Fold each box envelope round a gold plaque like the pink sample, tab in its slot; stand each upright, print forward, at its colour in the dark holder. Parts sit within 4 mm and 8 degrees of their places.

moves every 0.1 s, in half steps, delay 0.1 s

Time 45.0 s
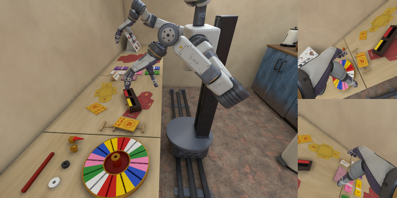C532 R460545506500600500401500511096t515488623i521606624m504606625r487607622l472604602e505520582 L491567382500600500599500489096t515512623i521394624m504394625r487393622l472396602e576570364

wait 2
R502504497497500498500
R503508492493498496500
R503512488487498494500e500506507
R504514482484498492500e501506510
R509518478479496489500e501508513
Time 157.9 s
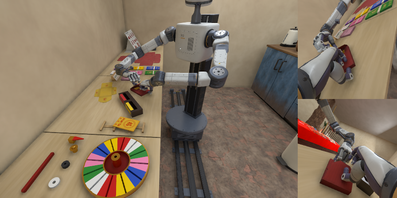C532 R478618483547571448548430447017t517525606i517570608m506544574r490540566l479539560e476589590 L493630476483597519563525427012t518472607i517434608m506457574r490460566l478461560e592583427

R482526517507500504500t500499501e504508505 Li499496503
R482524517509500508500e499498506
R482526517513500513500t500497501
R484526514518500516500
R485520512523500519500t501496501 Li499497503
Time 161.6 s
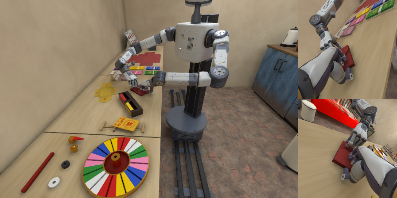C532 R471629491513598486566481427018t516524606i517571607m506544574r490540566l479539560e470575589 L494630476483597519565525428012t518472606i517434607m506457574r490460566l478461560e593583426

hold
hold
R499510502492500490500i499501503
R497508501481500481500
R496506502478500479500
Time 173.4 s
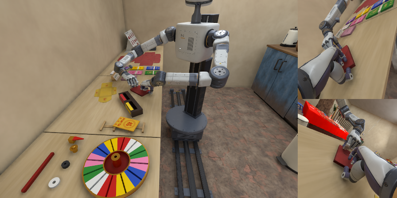C532 R471628491530589467560455434014t518528605i517570608m506543574r490540566l479539560e473583592 L494630475483597519565525428012t517472606i517434608m506457574r490460566l478461560e594583426

R502506501517494515500 L498508503498492499500t500500501
R507508500517494515500t500494502 L499508502
R510508499513498510500 Lt500501500i498496503
R511506497507500507500t499497501 L497506501
R507504497503500502500t499499500 Li499497502
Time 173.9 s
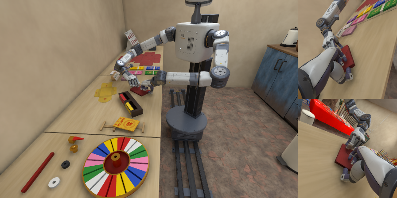C532 R472629491522595477566468432021t518521607i517570608m506543574r490540566l479539560e472579591 L494630476482597518567525430013t517472607i517432609m506457574r490460566l478461560e594582426

R506502494t499500500 L496508502
R504502493t499502500 L496508502i499498501
R505502492t499502499 L495508504
R505502492t499503499 L495506504i499498501
R508502491 L495506504i499498502
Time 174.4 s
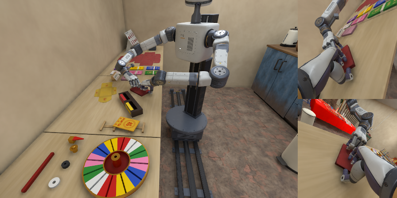C532 R473630491521595478566470431022t517520607i517570608m506543574r490540566l479539560e472579590 L493630476483597518567525430013t517473606i517433608m506457574r490460566l478461560e594582426

R508502491t500504499 Li499499501
R508502491t500505498e499496497 Lt500498500
hold
Rt500505499 Lt500497500
Li499499501
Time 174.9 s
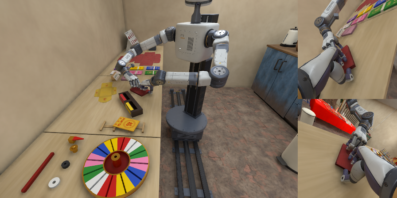C532 R474630490521595478566470431022t517520607i517570608m506543574r490540566l479539560e471579590 L493630476483597517567524430014t518474607i517433608m506457574r490460566l478461560e593582426

Rt500504499i500497499 Lt499496500i499500501
R505502496t500507498i501494498m500500497r500500498l500500498 L499506502
R499502502t500510497i501492497r500500497l501500497 L502506497t500495499
R496500507500500500500t500504500i499502501m500500501r500500501l501500500 L505502496
R492500509502500501500t500503500i499505502m500500502r500500502 L506498494t500495499i500501500
R493496507506500506500t501501500i499507502l500500502 L508494491
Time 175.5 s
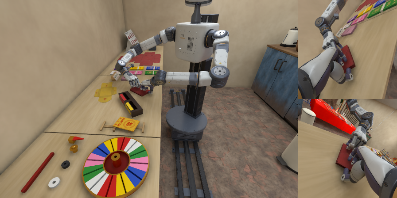C532 R473630491521595478566470432015t516524606i518565606m506543572r490540564l479539558e471579591 L494630476483597518567525430013t517473607i517432609m506457574r490460566l478461560e594582426

R494490506509500508500 L509492489i500502499
Ri500501500 Lt500502500
R499496502502500504500t500499500 Li500501499
Ri500499500 Lt500503500
R498500499500500500500
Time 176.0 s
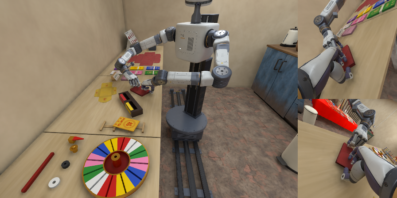C532 R472628492517597483568476430018t517524606i517571608m506543574r490540566l479539560e470576591 L496629474483597518567525430011t517471606i517433608m506457574r490460566l478461560e596581425

hold
hold
hold
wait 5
R500496500502500504500 L502498497
R500492500507500507500 L506498494
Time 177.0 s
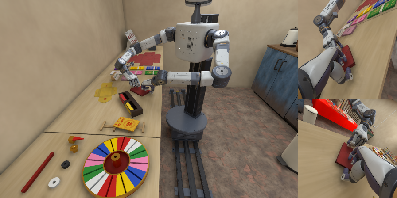C532 R472628492516597483568476430018t517524606i517570608m506543574r490540566l479539560e470576591 L495629474483597517567524430012t517472606i517434608m506457574r490460566l478461560e596581425

R500486496515500514500 L509500489
R501484491521500520500 L513504487
R499488490522500521500 L511510490
R500494493519500519500 L506512494
R500498496 L501512498
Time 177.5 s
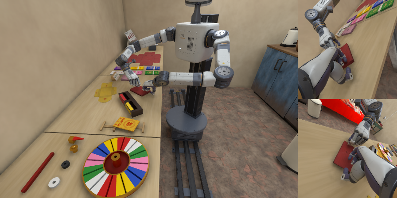C532 R471625491503600497569496428018t517524606i517570608m506543574r490540566l479539560e468570587 L498630472483597518567524430012t517472606i517434608m506457574r490460566l478461560e598582424

L498510499
L500512500
R498500499 L500512500
hold
hold
R503500495509500496500t499495500i499506500 Li500500502
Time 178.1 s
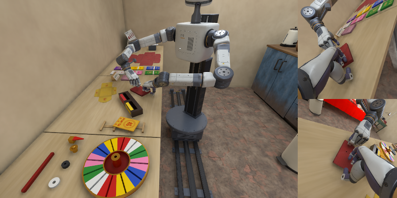C532 R471625491500600500570500428018t517524606i517570608m506543574r490540566l479539560e468569585 L498631472482597518567525430011t517472606i518434606m506457574r490460566l478461560e599583425

R505498492517500492500t497487506i498512506
R510496487525502487500t498488506 Li500500503
R511496486529502483500t499492504
R512496484531502481500t499497502 Li499500503
R512496484531502481500e511490434
